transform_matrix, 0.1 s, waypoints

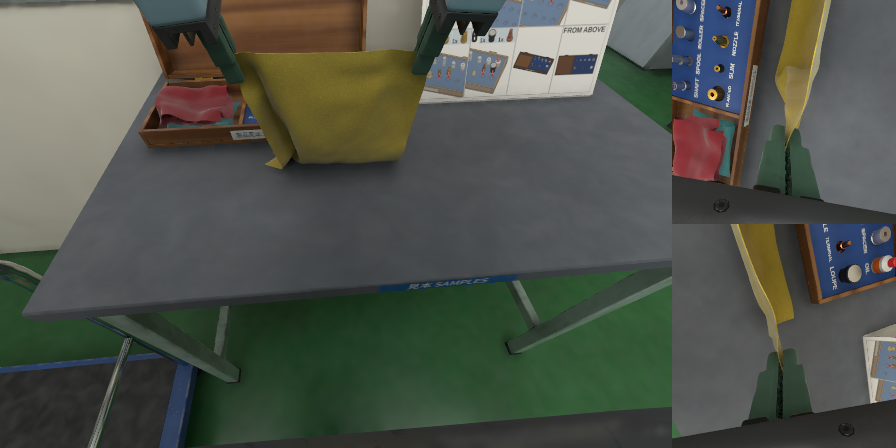R 590 -135 197, 31 7 -95, 95 0 31, 2. L 589 93 195, 30 -11 -95, -95 1 -30, 2. Base. Head -4 53. Camera 231 -5 353, 60 -4 -80, -7 -100 0
right matrix: -0.017 0.951 0.308 0.590 0.998 -0.003 0.065 -0.135 0.063 0.308 -0.949 0.197; gripper: 0.002
left matrix: -0.041 -0.953 0.302 0.589 -0.993 0.006 -0.115 0.093 0.108 -0.304 -0.946 0.195; gripper: 0.002
base: 0.000 0.000 0.000
head: -0.069 0.926

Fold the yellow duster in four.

right matrix: -0.017 0.952 0.307 0.585 0.998 -0.004 0.065 -0.135 0.063 0.307 -0.949 0.194; gripper: 0.000
left matrix: -0.040 -0.950 0.310 0.584 -0.994 0.007 -0.108 0.094 0.100 -0.313 -0.945 0.192; gripper: 0.000
base: 0.001 0.000 0.000
